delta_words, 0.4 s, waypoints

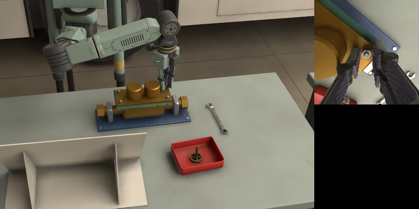R 57 1008 1304, 0 100 0, 65 0 76, 18. Base. Camera 1130, 2 65 76, 100 -3 0

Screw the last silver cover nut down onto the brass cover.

R right 0 ccw 23 close 11 B500500500
